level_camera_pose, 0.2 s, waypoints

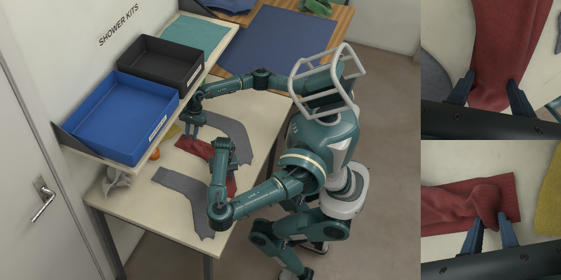R -98 1454 1283, -13 95 -30, -91 1 42, 25. L 39 1456 1051, 1 100 -1, 99 -1 16, 54. Base. Camera 2255, -1 76 65, 100 1 0
R476863571487595470409501542025 L510864513501600499599499516054 B500500500

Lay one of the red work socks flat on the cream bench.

R476863571488595470408501540022 L510864513500600499599500516054
